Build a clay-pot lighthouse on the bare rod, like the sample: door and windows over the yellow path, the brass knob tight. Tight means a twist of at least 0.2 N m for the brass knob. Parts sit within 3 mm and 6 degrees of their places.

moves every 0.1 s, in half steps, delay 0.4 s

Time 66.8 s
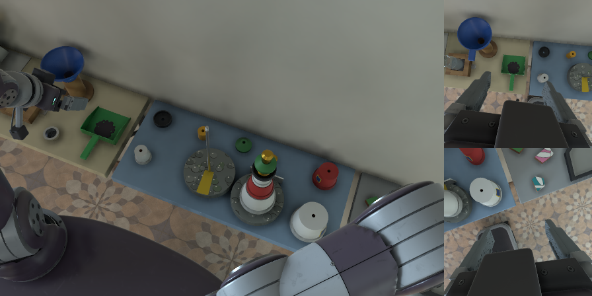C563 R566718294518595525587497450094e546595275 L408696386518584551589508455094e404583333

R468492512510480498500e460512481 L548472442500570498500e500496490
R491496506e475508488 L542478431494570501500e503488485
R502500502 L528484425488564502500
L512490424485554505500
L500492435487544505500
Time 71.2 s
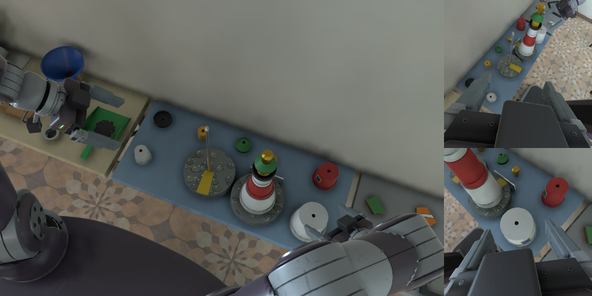C563 R565744325466573559587500550094e562637281 L445684358572569504505500400094e408581330

R481524518
R478534525500502498500
R480538524
R485532519
R490524514500500500500
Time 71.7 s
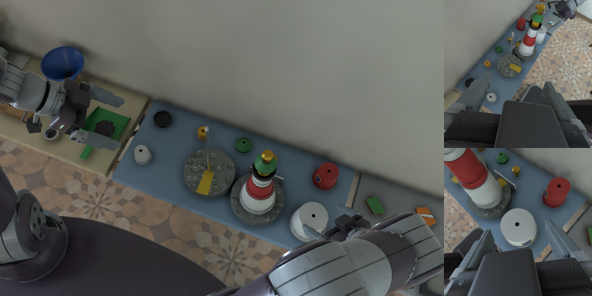C563 R563746327466573559587500550094e562638282 L445684358572569504505500400094e408581329

R494520509
R495518507
hold
hold
R498498498
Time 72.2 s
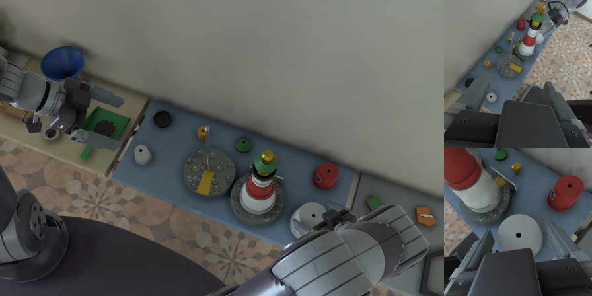C563 R559755332466573559587500549094e560646287 L445684358572569504505500400094e408581329

R498498498500500500472
hold
hold
hold
R500494500
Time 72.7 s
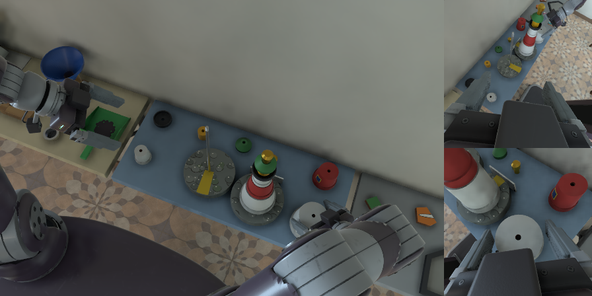C563 R559757333467573559587500549094e560649288 L445684358572569504505500400094e408581329

R498476498
R495452497500502500500
R483428495500508500500
R468414492502516500500
R449412487502526500500
R438416483500532502500
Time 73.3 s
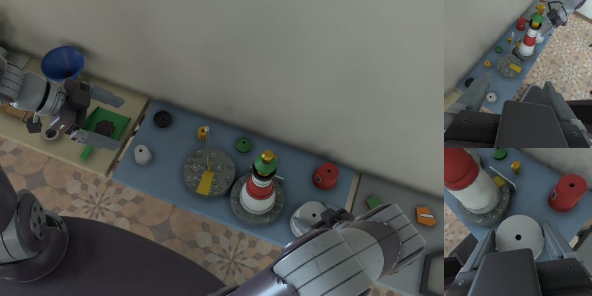C563 R559755333467573559587500549082e560647288 L445684358572569504505500400094e408581329

R432422483500534502500
R431424481500534502500
R431424481500534502500
R431424481500536502500e413424484 Le500500498
R431424479502536502500e419422491 Le499500496
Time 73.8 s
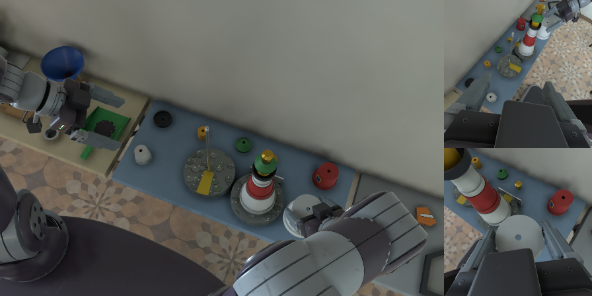C563 R551737331477574564594499535082e548625284 L445684358572569504505500400094e408581329

R433424478502534500500e420422495 Le499500496
R437426479500534500500e417428493 Le499500496
R456448484500524502500
R480476492
R496496499
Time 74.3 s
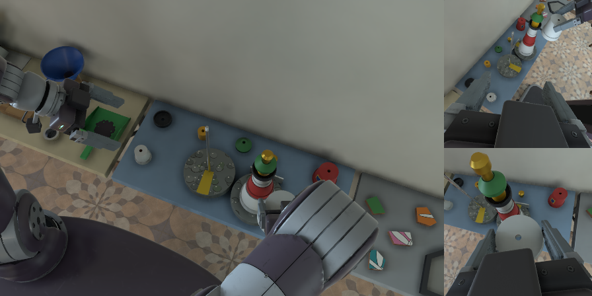C563 R532715326501573568600499499082e525604279 L445684358572569504505500400094e408581329

hold
hold
hold
hold
R491480506500504498500e486484501 Le500500498
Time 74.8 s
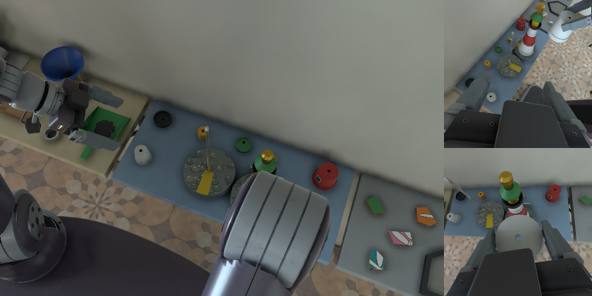C563 R522704322512573567598500482081e513593277 L445684358572569504505500400094e408581329

R481462518500506498500e469466498 Le499500496
R467442529502508500500e460450491 Le498500509
R460432536502510500500e459444486 Le498498502
R458426545502512500500e460446473 Le500500498
R457428553502516500500e469458467 Le499502496
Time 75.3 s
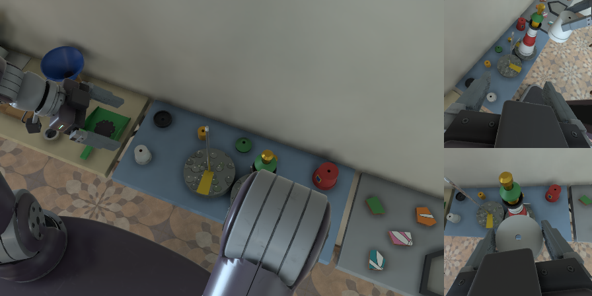C563 R522703323513573567598500481081e512592277 L445684358572569504505500400094e408581329

R461444560502522502500
R468462569500528502500
R479484571500532500500e472504554
R488498563502530500500e472518556
R495504546502524500500e478518547
